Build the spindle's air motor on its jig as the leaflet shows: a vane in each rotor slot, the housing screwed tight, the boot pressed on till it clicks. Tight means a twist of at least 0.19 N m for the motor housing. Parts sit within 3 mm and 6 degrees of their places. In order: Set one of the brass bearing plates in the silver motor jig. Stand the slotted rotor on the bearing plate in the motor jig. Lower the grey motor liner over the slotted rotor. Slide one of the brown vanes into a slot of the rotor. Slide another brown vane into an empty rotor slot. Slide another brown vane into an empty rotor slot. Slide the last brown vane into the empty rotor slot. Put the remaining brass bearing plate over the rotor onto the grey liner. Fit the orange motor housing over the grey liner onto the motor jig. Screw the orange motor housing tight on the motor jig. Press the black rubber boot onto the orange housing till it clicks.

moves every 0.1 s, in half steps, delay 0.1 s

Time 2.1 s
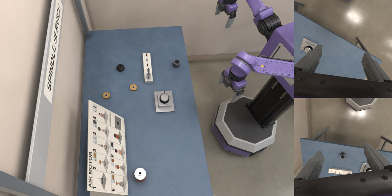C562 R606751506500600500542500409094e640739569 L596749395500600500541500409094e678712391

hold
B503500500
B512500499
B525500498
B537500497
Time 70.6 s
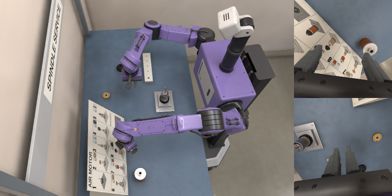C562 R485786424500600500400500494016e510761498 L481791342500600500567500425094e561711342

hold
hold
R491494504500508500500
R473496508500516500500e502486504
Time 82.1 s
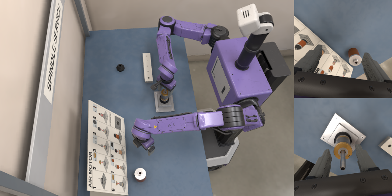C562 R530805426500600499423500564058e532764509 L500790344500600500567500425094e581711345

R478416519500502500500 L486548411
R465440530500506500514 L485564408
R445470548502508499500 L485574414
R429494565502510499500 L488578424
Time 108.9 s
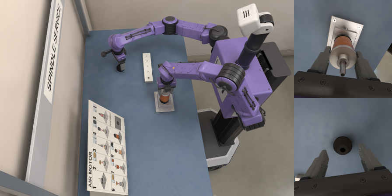C562 R462827487499600500448500586072e538777522 L530809427500600500599500515056e585706386

L499498498500594500500e471508454
L499498498500624500500
L499498498500628500500
L499498498502628499500e459524438
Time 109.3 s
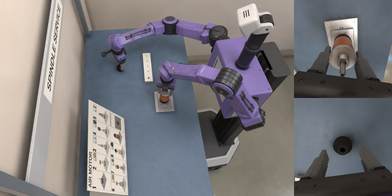C562 R462827487499600500448500586072e538777522 L530809427500600499595500468056e581707380

L497498499502630499500
L497498499502630499500e456536437
L497498499502630499500
L498498501500628500500e461542446
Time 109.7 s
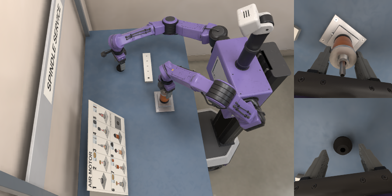C562 R462827487499600500448500586072e538777522 L530809427500600500541500409056e574711369

L498498501500628500500
L498498501502630499500
L500498500502630499500e466552456
L500498500502630499500
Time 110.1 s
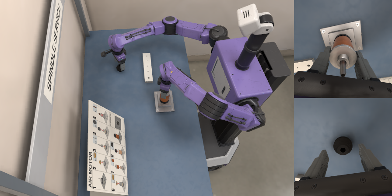C562 R462827487499600500448500586072e538777522 L530809426500600499460499408056e567719360

L500498500502628499500e470556461
L500498500502630499500
L500498500501630497500e475558470
L500498500501630497500
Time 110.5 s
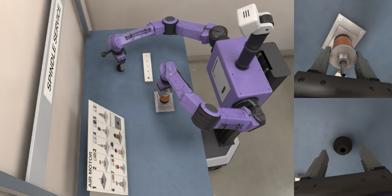C562 R462827487499600500448500586072e538777522 L530809427499600499405499468056e562729353

L500498500501628497500e478560477
L500498500501628497500
L498498501499630498500e481562484
L498498501500630500500
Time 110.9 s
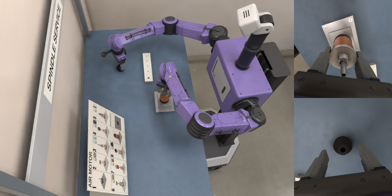C562 R462827487499600500448500586072e538777522 L530809426500600500412500548055e558739349

L498498501500630500500
L500498500500630500500e489554492
L500498500500630500500
L500498500500630500500e491560495
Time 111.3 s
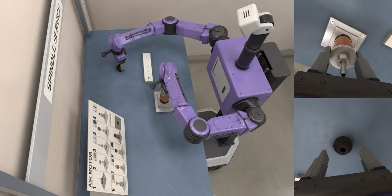C562 R462827487499600500448500586072e538777522 L530809426500600500477500597055e556749347

L500498500502630499500
L500498500501630497500e494560501
Re499504498 L500498500500630500500
L500498500500630500500
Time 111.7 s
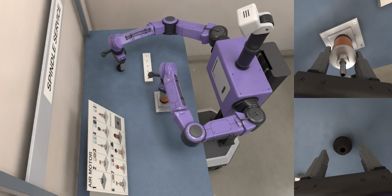C562 R462827487499600500448500586072e538777522 L530809427500600500556500583055e554760346

L500498500502626499500
L500498500502606499500e500544509
L500498500502586499500
L499498498500572500500
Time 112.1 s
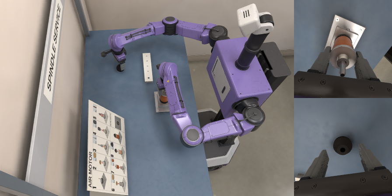C562 R462826487499600500448500586072e538778522 L530809427500600500598500519055e554769347

L499498498499566498500
L498498501498548501500
L498498501500526500500
L498500501500510500500
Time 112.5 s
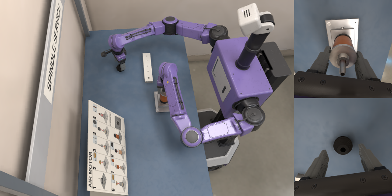C562 R462826487499600500448500586072e538777522 L530809426500600500598500481056e554773348

hold
hold
L498500501500502500516
hold
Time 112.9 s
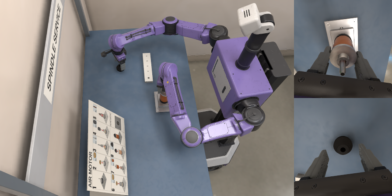C562 R462826487499600500448500586072e538777522 L530809426500600500597500478056e554774348

hold
L504500503
hold
hold
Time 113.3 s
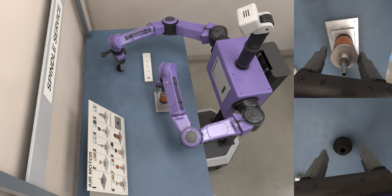C562 R462827487500600500448500586072e538777522 L529809426500600500597500477072e554774348

hold
hold
R500516500 L500476500e497488504
R500532500 L502452499
R502544499 L499442494500496500500
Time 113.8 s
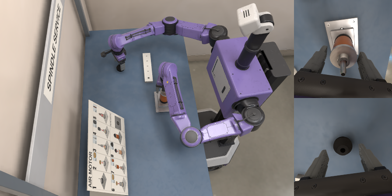C562 R462828487500600500448500586072e538779522 L530807426500600500597500477072e554771349

R500542500 L495446485500488500500
R502530499 L487460455500470500500
R499516498 L480468425500450500500
L474472399500432500500e533462420
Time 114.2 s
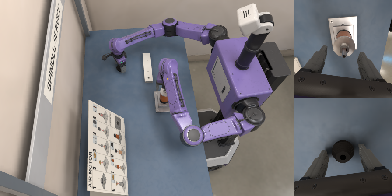C562 R462835487500600500448500586072e538780521 L529798424500600500599500484072e554765346

R501500497498500501470 L470470386500424500500e540466417
L469470380499420498500e547462418
L469468380499418498500e549464426
L468472382500418500500
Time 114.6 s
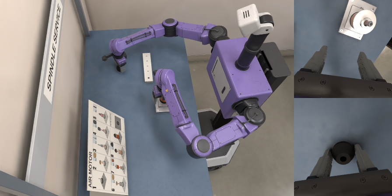C562 R462835486499600499448500586048e539781522 L523792401500600500593500536072e563757328

L467476380500418500500
L467484380500418500500
L469490380499418498500
L468502382497420499500e545494459
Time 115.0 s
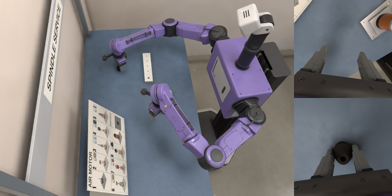C562 R462835487499600499448500586043e539781522 L518788382500600501567500574072e571753319

L471514388497424499500
L477528414498442501500
L486536442498462501500
L493528472498480501500
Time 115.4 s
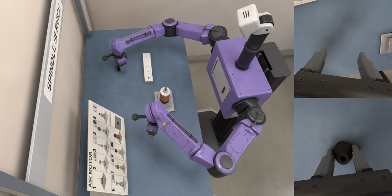C562 R462835487499600499448500586043e539781522 L512790361500600500525500597072e578752312

hold
L500502500
hold
hold
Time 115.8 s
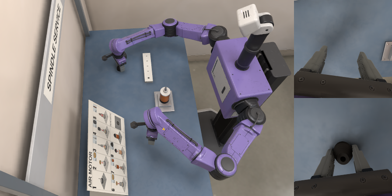C562 R462835487499600499448500586043e539781522 L512794358500600500516500599072e580754311

R508480494
R517456485 L500500500
R534432468e503480516
R553424453
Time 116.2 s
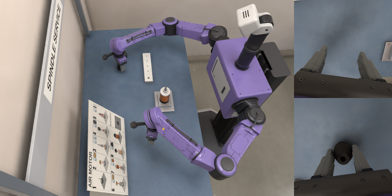C562 R464831485499600499448500586043e539780523 L511794358500600500517500599072e580754311

R567420441
R573422434
R576428432501502497500
R579432429e496466502
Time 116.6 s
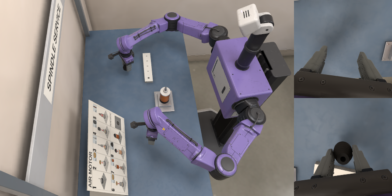C562 R476816474498600499448500586043e541775527 L512794358500600500517500599072e580754311

R581436428e494468496
R583438427e491466491
R585440426e490462489
R585442424e490460483
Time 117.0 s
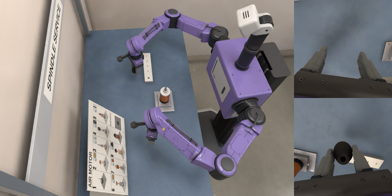C562 R490805461499600500449499586043e540768528 L512794358500600500517500599072e580754311

R587446423e485462474
R587450423e484456468
R589454422e484458468
R588456420
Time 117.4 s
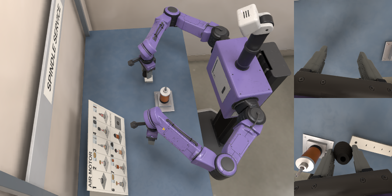C562 R506795448499600500449499586043e538761524 L512794358500600500517500599072e580754311

R590460419
R588468420
R581480428
R568492439
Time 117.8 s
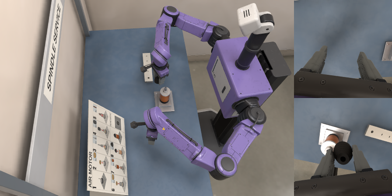C562 R522788433499600500449499586043e535752516 L512794358500600500517500599072e580753311

R545512461e490504469
R524524480
R508524494
hold
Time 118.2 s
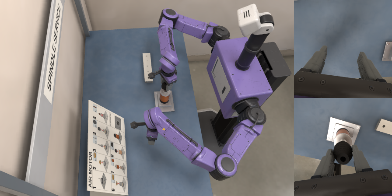C562 R530790426499600500449500586043e533751509 L512794358500600500517500599072e580754311

hold
hold
R500514500
R498528501
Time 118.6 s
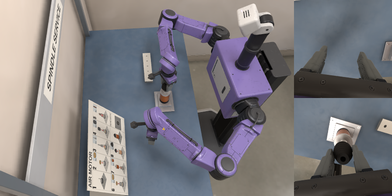C562 R530791426500600500449500586043e533752509 L512794358500600500517500599072e580754311

R498536501499498498500
R498534501
R500526500
R502520499
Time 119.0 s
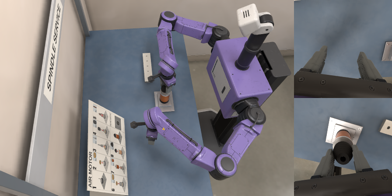C562 R530798426500600499448501586045e532757509 L511794358500600500517500599072e580754311

R502518499
R500522500
R500520500
R500516500
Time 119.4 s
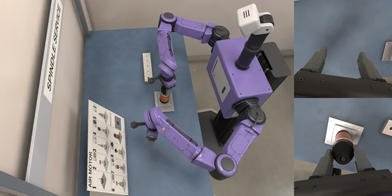C562 R530801426500600500448501586049e532758510 L512794358500600500517500599072e580754311

R500510500
R500504500500500500490
hold
hold
hold
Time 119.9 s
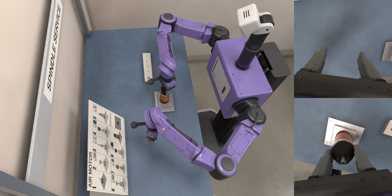C562 R530803426500600499448501586050e532760510 L512794358500600500517500599072e580754311

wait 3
R500502500
R500506500
R500512500e499512498
R500516500e499514498
R500520500e499516498
R500524500e499516498
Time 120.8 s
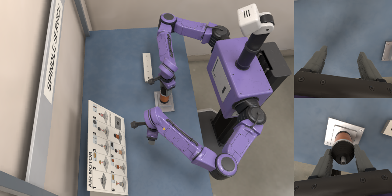C562 R530803426500600499448500586050e532760510 L512794358500600500517500599072e580754311

R500526500e499520498
hold
hold
hold
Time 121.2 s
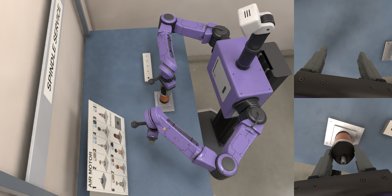C562 R530804426499600499449500586051e532761510 L512794358500600500517500599072e580754311

R500516500
R500510500
R500502500
R500496500
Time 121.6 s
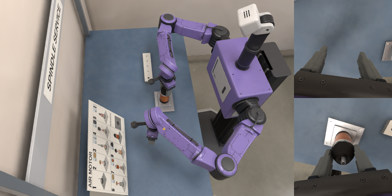C562 R530804426500600499449500586050e532761510 L512794358500600500517500599072e580754311

R500494500
R500494500500500500500
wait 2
R500496500
R500498500500500500522
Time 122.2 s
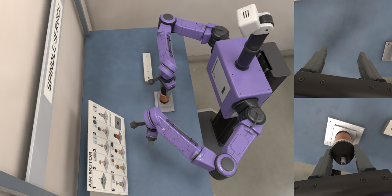C562 R530804426500600500449500586050e532760510 L511794358500600500517500599072e580754311

R500500500
hold
hold
R500498500
R500478500
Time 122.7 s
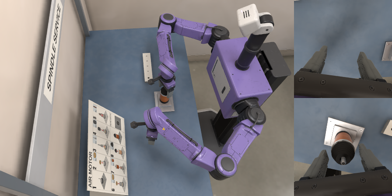C562 R530803426500600500449500586072e532760510 L512794358500600500517500599072e580754311

R500454500
R500426500e505452496
R502408504e507446497
R498406519
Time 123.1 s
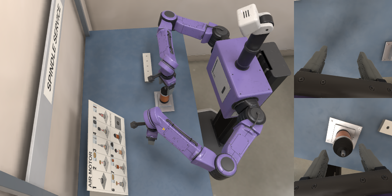C562 R530794426500600500449500586072e532755509 L512794358500600500517500599072e580754311

R494418538
R488438568
R486456587
R486470587
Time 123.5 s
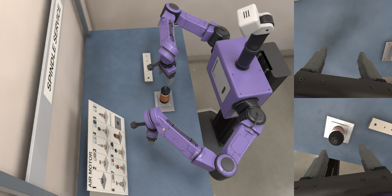C562 R528780434500600500449500586072e536746514 L512794358500600500517500599072e580754311

R489478570
R492488539
R496496515
hold
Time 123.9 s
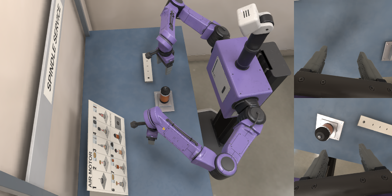C562 R526776446500600499449501586072e542745525 L512794358500600500517500599072e580754311

hold
hold
hold
hold
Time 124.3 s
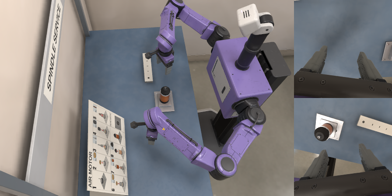C562 R526776446500600500449500586072e542745525 L512794358500600500517500599072e580754311

hold
hold
hold
hold
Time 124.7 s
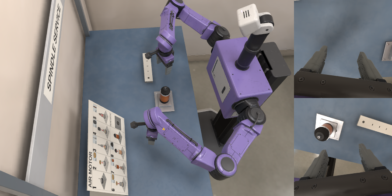C562 R526776446500600500449500586072e542745525 L512794358500600500517500599072e580754311

hold
hold
hold
hold
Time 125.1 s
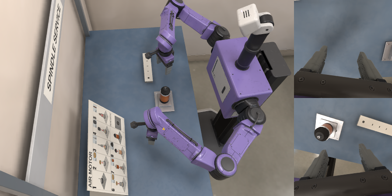C562 R526776446500600500449500586072e542745525 L512794358500600500517500599072e580754311

done
